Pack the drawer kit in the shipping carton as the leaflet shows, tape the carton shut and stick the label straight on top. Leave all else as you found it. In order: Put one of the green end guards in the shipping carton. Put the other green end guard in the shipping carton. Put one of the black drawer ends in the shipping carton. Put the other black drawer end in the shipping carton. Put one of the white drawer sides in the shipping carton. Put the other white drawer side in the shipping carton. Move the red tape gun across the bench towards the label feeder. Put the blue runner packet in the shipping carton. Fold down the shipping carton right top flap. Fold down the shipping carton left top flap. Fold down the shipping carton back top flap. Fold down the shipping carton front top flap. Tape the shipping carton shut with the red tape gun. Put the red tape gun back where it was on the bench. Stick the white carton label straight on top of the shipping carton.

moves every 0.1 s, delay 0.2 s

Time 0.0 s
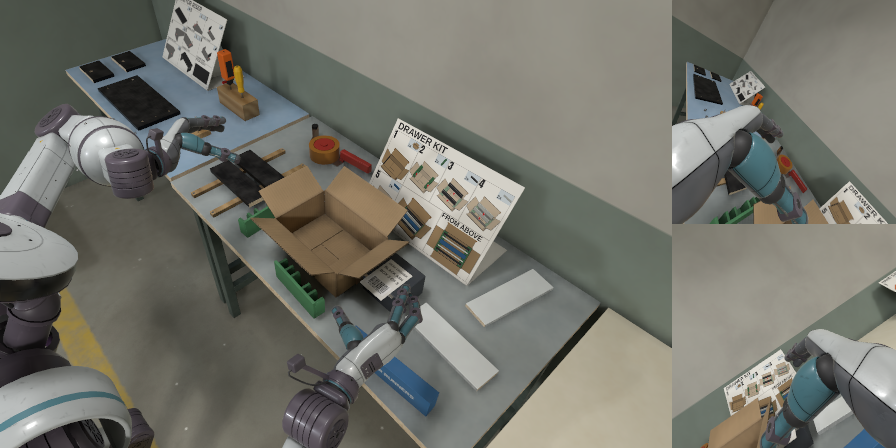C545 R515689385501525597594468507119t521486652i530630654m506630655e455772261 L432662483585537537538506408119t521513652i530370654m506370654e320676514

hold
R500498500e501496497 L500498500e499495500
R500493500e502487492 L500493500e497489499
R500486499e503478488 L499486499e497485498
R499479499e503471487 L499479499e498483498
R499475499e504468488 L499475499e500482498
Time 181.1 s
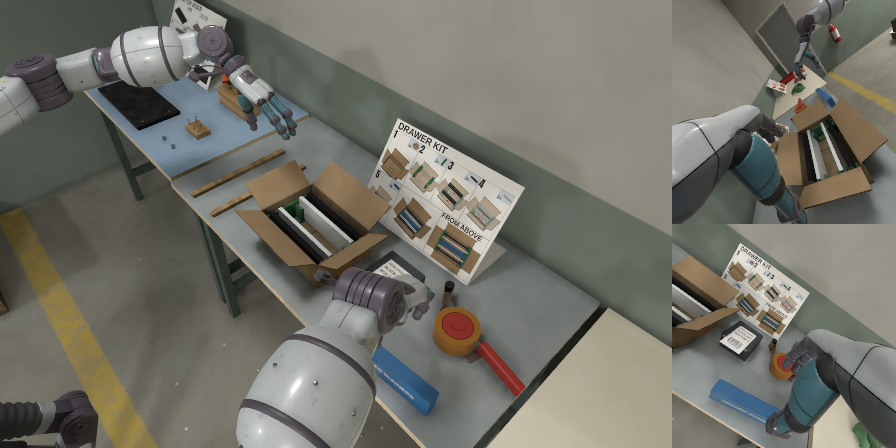C545 R526693375499600501572500570085t521505653i530610655m506610655e448645258 L454678517526596490427526564119t521514652i530370653m506370654e314643520

hold
hold
hold
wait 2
R500504500e500508501 L501504500e502515500
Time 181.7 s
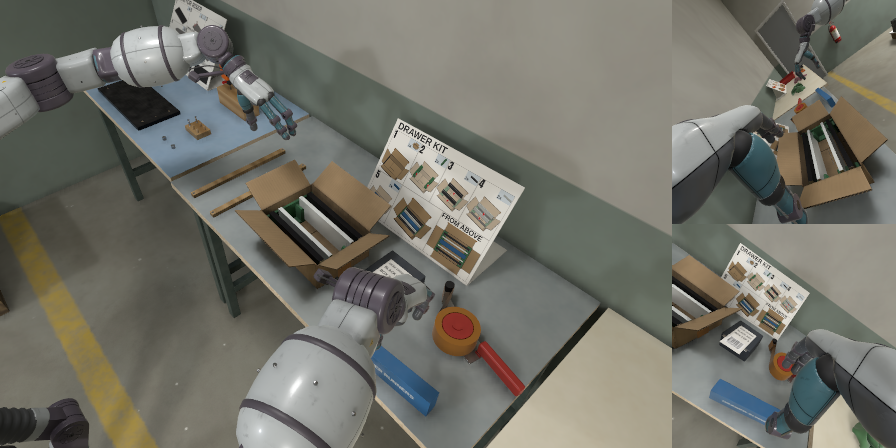C545 R526693375499600501572500570085t521505653i530610655m506610655e448645258 L454678517526596490427526564119t521514652i530370653m506370654e314643520

R500513500e501525502 L501514499e507546498
R500525500499500501500e502542503 L500526499499500501500e512572495
R501530500e501548503 L501532501e514578493
R501527500e501545502 L501527501e514567493
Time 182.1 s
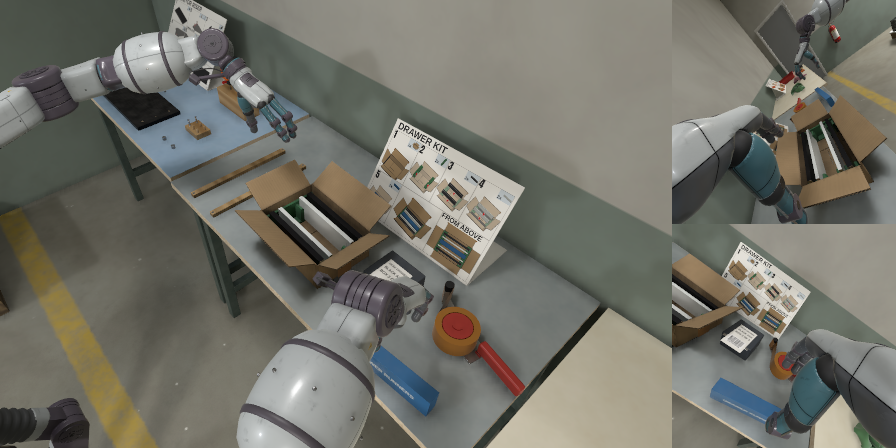C545 R526697375499600501572500570085t521505653i530610655m506610655e448648259 L454682517526596490428526564119t521514652i530370653m506370654e315650520

R500521500e501540502 L500522500e513555493
R499517500e501536502 L499515499e513546493
R499516500e501535503 L499515499501500500500e513542493
R500516500e500537503 L501515499e514542492
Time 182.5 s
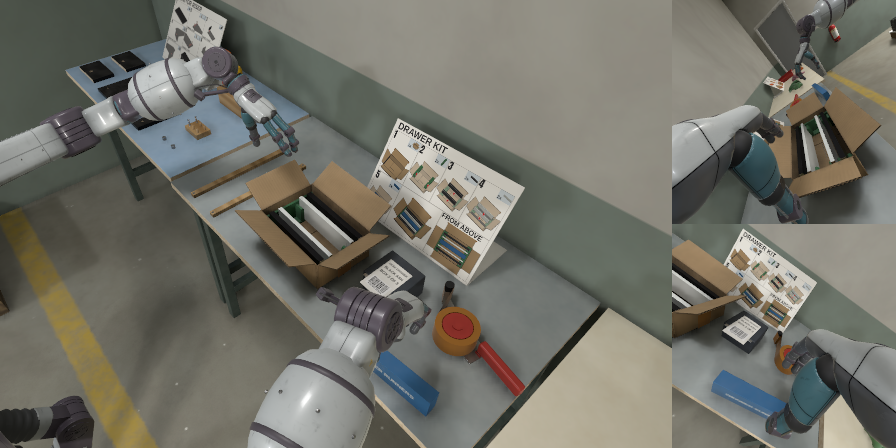C545 R526707375499600501572501570085t521505653i530610655m506610655e449666260 L454692518526596489427526563119t521514652i530370653m506370654e320678517

R501512500500500500500e501539505 L501511500e516540492
R501505500e500531505 L501504500e515529491
R500499500501500499500e500516504 L500498500501500500500e509513494
R500496500
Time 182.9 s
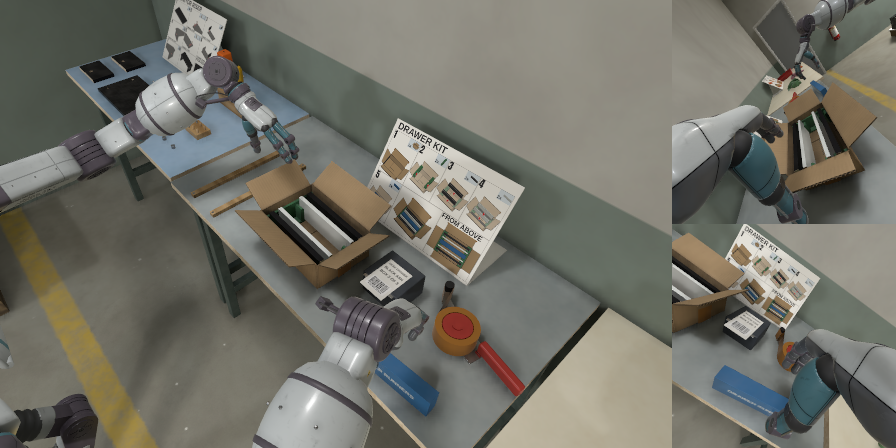C545 R526713375499600501572500570085t521505653i530610655m506610655e449681261 L454698518526596490427526563119t521514652i530370653m506370654e325695514

R499501499500500500500
hold
hold
hold
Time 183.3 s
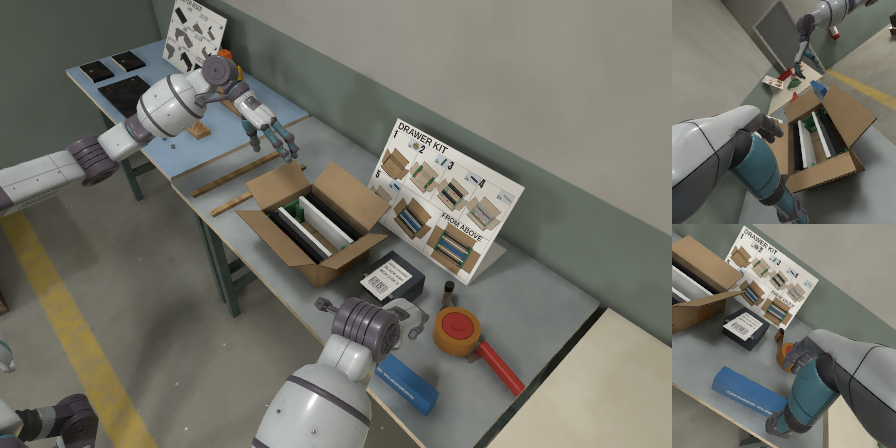C545 R526712375500600502572499570085t521505653i530610655m506610655e449685262 L454697517526596491427526564119t521514652i530370653m506370654e327698512

R500500500
hold
hold
hold
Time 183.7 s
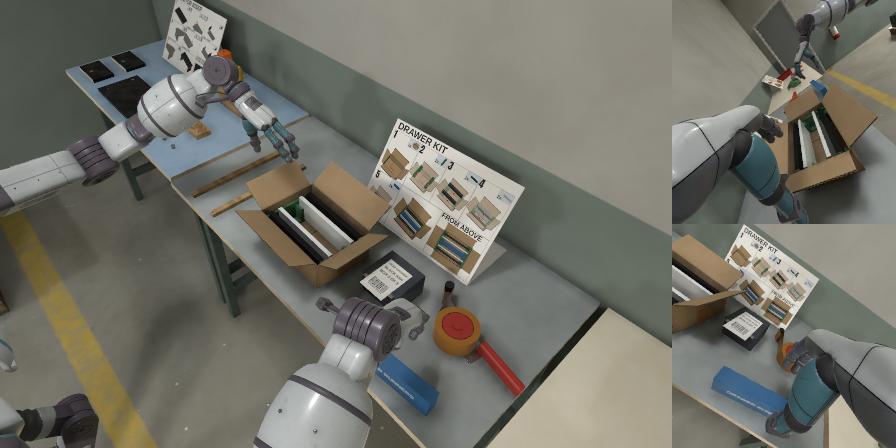C545 R526712375499600502572499570085t521505653i530610655m506610655e449685262 L454697518526596491427526564119t521514652i530370653m506370654e327698512

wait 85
R501510502t500501500i500498500m500498500
R502520504499499500500t500505500i500495500m500495500
R503532506499498500500t500508500i500491500m500492500
R505536508500498500500t500511500i500490500m500490500
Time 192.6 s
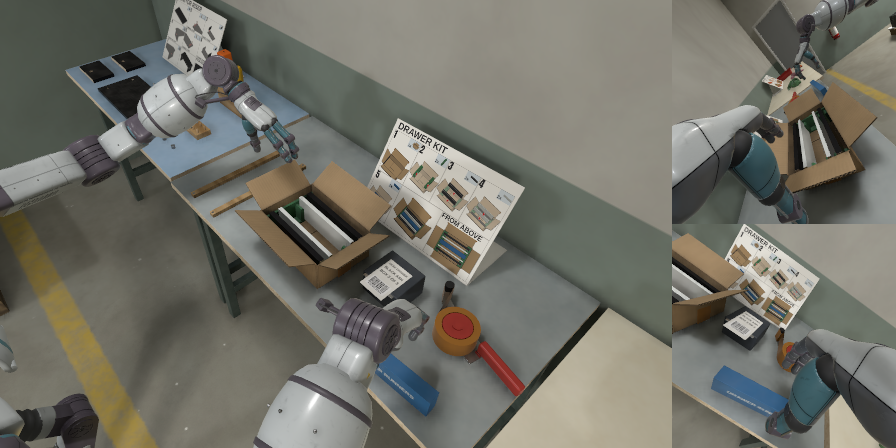C545 R526714375499600501572500570083t521506653i530609655m506609655e449686262 L454697518526596491427526564119t521514652i530370653m506370654e327698512

R504534507500498500500t500509500i500495500m500495500
R503525505t500503500i500496500m500495500
R501512503t500502500
Rt500504500i500496500
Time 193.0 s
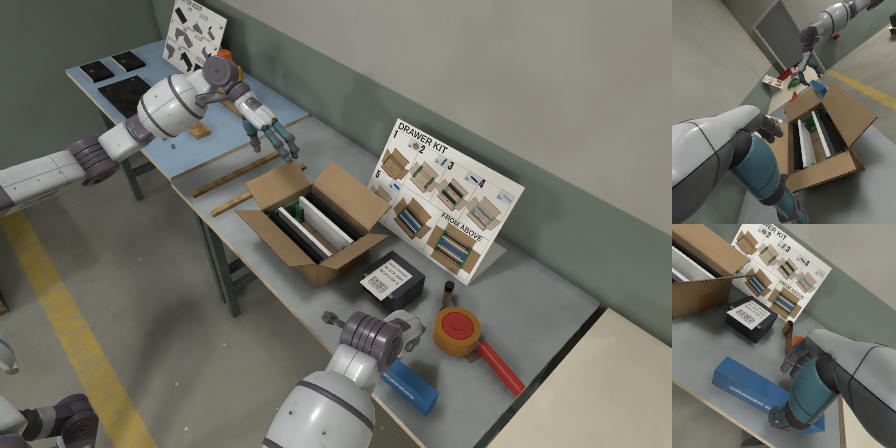C545 R528728378499600501570500572063t522517653i530600655m506600655e449691264 L454697518526596491427526564119t521514652i530370653m506370654e327699512

Rt500499500i500499500
R500500499t500501500i500499500m500499500
Rm500500499
Rm500500499
Rm500501500
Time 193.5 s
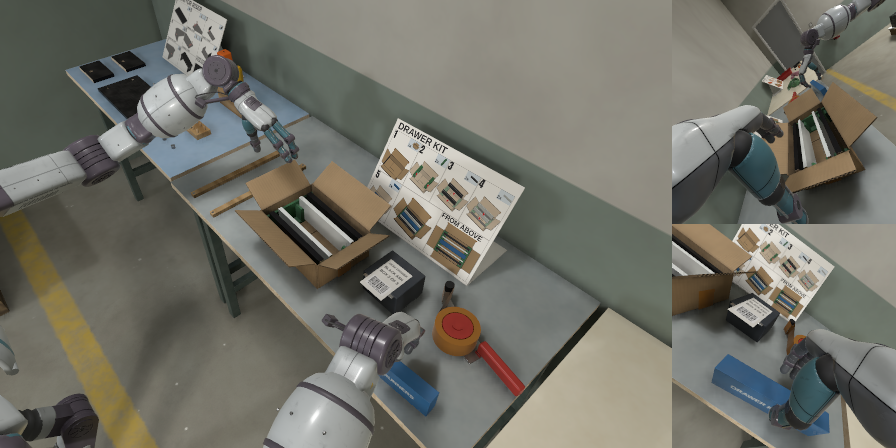C545 R528730378499600501570500572059t522518653i530597655m506597655e449692265 L454697518526596491427526564119t521514652i530370653m506370654e327698512

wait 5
R500508500500499500500
R499516500
R499521500
R500517500
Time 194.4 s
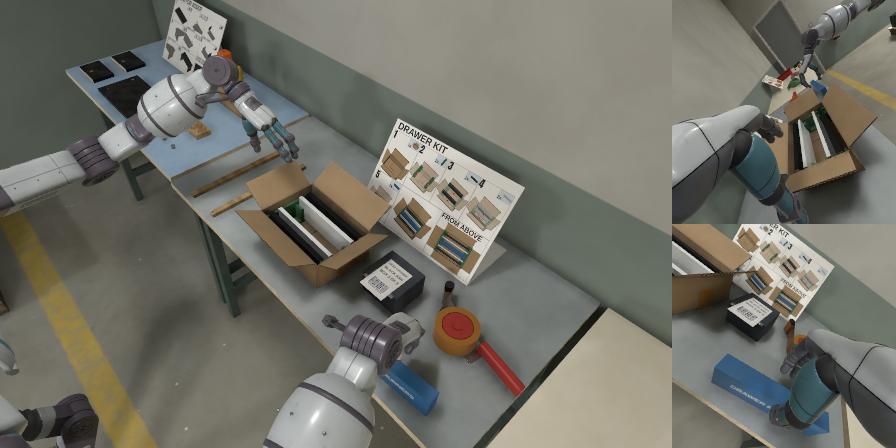C545 R528730378499600501569500572058t522519653i530597655m506598654e448692265 L454697518526596491427526564119t521514652i530370653m506370654e327698512

R500511500
hold
hold
hold
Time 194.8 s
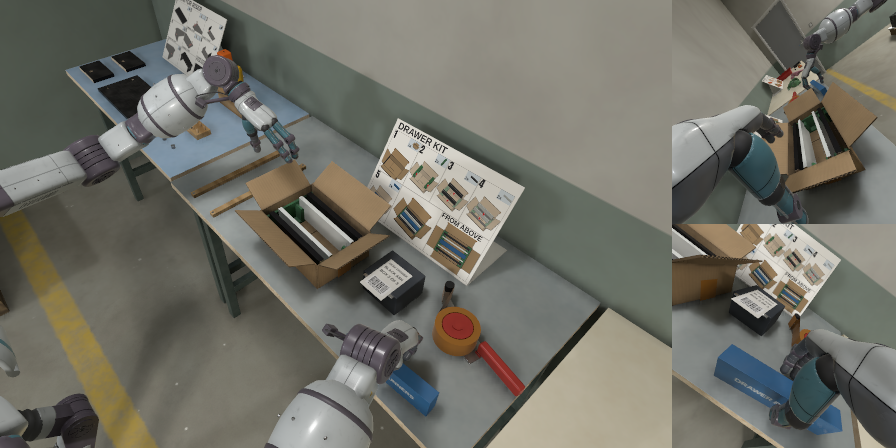C545 R528737378499600501569500572058t522519653i530597655m506598654e448694264 L454697518526596491427526564119t521514652i530370653m506370654e327698512

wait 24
Rt500503500i500497500m500497500
Rt500507500i500493500m500493500
Rt500510500i500490500m500491500
Rt500511500i500489500m500490500
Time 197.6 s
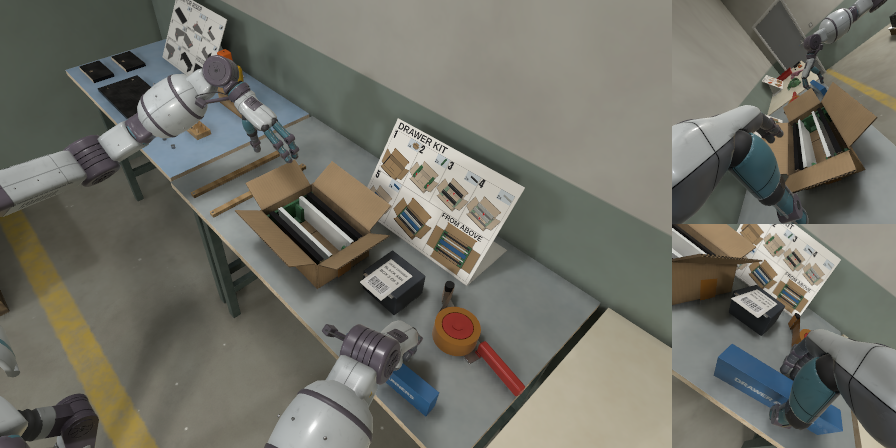C545 R528737378499600501569500572057t522519653i530596655m506597654e448694264 L454697518526596491427526564119t521514652i530370653m506370654e327698512

Rt500510500i500490500m500489500
Rt500504500i500495500m500495500
Rt500498500i500499500m500495500
Rt500511497i500492498m500497499
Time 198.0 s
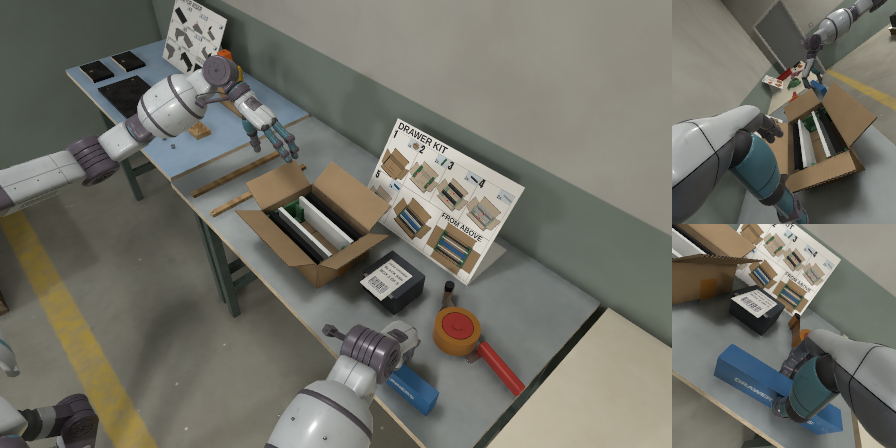C545 R528737378499600501569500572032t522531654i530583655m506583655e448694264 L454697518526596491427526564119t521514652i530370653m506370654e327698512

Rt502525493i500484495m500493497
Rt503533489i499479493m500491496
R500496500t503530490i499481493
R500488500t503529491i499480494
R501477503t503528491i500481494e504492502
R500467509t503526492i500482494
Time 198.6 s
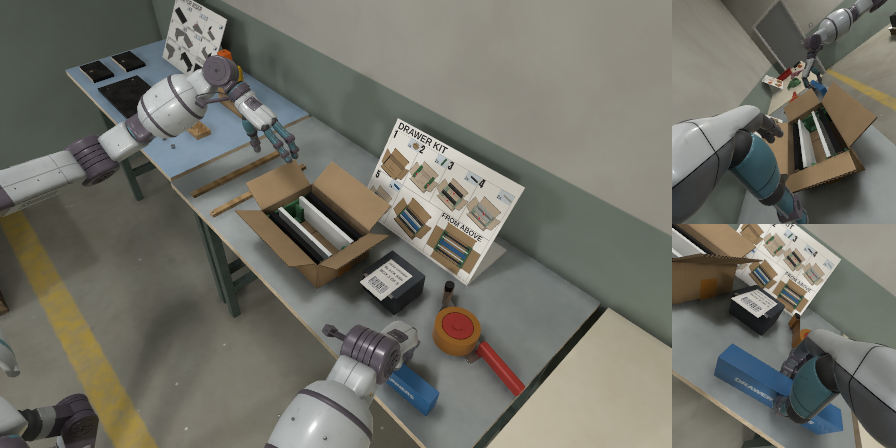C545 R528737378499600501569500572028t522533653i529581654m506582654e448694264 L454697518526596491427526564119t521514652i530370653m506370654e327698512

R499459516500501500500t502525493i500483495m500493498
R499452524t502523493i500484495
R500447528499501500500t502522494
R499445530499501500500i499485495
